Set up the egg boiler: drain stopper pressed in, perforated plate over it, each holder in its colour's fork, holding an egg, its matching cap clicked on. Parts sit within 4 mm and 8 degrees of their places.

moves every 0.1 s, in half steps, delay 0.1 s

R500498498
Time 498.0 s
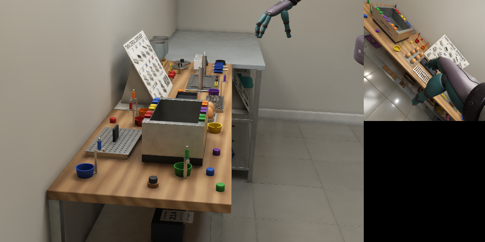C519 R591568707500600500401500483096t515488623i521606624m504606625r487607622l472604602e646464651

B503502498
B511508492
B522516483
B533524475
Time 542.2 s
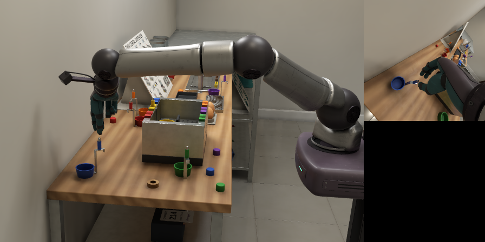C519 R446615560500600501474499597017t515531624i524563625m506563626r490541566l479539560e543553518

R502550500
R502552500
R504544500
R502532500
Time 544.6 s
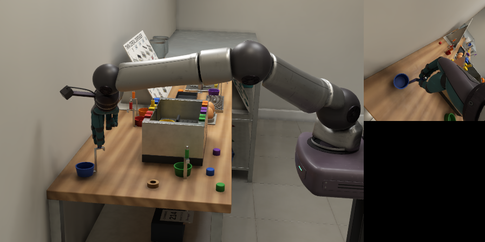C519 R446623560500600500474500597002t516537624i524555625m507553625r490540561l479539555e542556517

R519396530500470500500
R528386550500452502500t500508498r500501497l500501498
R537390563500438502500
R542402571498430502500
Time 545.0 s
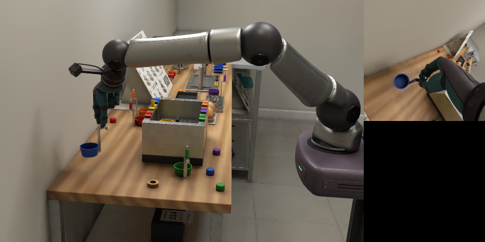C519 R448609565500600500457500590002t516537624i524555625m507553625r491541558l479540553e547546519

R543416576498426502500t500510497i499495498m499495498r499501498l500501499
R543426576498426502500t500511496i499494498l500501499
R543434576500424502500l500501499
R544438574500424502500t500509497i499495498r500501499l500501499
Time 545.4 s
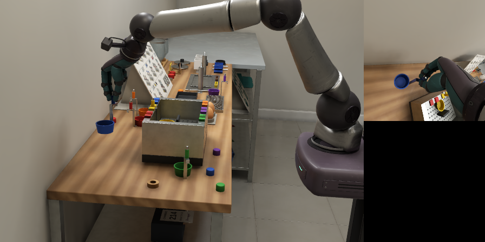C519 R455595577500600498425501566001t516537624i524555625m506553626r490542556l478541552e559528532

R544444574500424502500t500507498m500496498
R544446574498426502500
R541450575498426502500t500509497i498495498e535478599
R541454575498424502500t500508497e521490591
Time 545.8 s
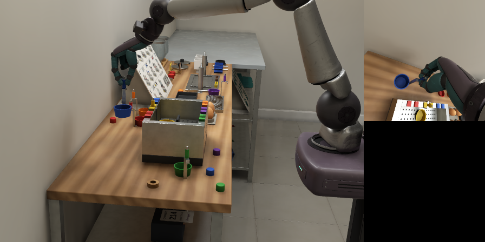C519 R461587589500600497405501530002t516537624i524554625m506553625r490543556l478542551e568518551

R542460573498424502500t500510497
R542464573498424502500t500508498
R544468574498424502500t500510497
R543472576498424502500t500511496
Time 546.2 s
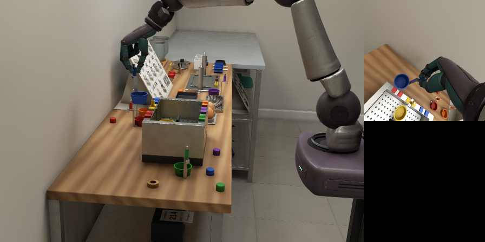C519 R468580602502600496401501484002t516537624i524555625m506553625r490543556l478542551e570517568

R541476575498424502500i499494498m500495498
R542482573498424500500
R542490573498424500500
R542498573496426498500
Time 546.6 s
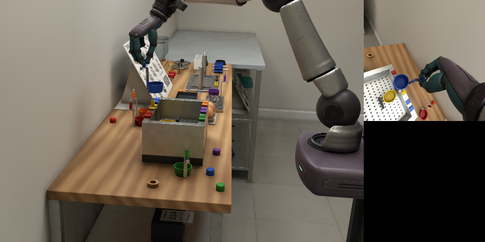C519 R474577612503600496414500449001t516537624i524555625m507553626r490543556l478542551e567522579

R542508571496428498500
R540520567498432498500
R536536557498440498500
R529552544498452498500
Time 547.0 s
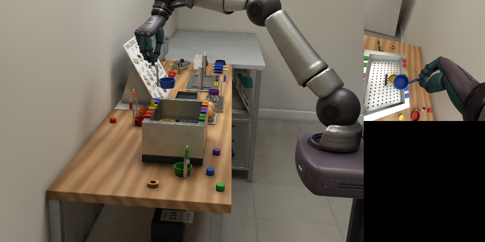C519 R480579625505600497444500417001t516537624i524555625m507553626r490543556l478542551e558537597

R521558531498466498500
R512552516
R507536505
hold
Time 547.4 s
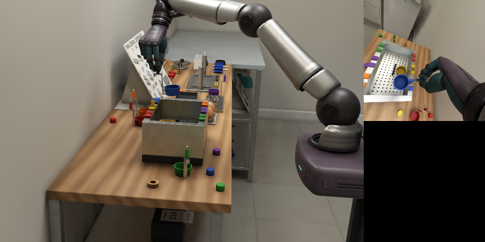C519 R483587629506600497456500410001t516537624i524555625m507553626r490543556l478542551e556543601

hold
hold
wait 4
R500498496
hold
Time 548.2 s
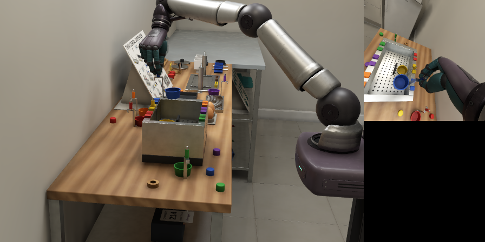C519 R483589629506600497457500410001t516537624i524555625m507553626r490543556l478542551e556543601

hold
hold
hold
R504518498499502510500
R504538498496502518500
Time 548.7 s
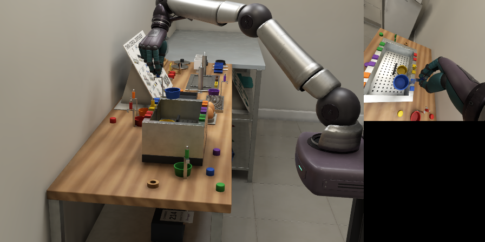C519 R483589629506600497457500410001t516537624i524555625m507553626r490543556l478542551e556543601

R506560499496504518500
R504572498e506492501
R500572500e494506499
R496564500
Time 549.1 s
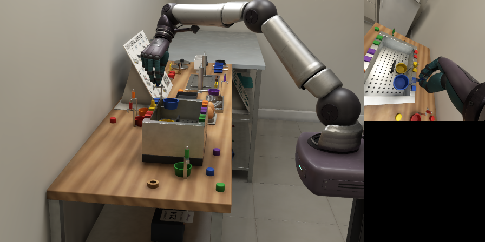C519 R483600629498600495455495411001t516537624i524555625m507553626r490543556l478542551e558540601

R496552500
R498542500t500509497m499496498
R500532498t500507498i498495498
R500524498
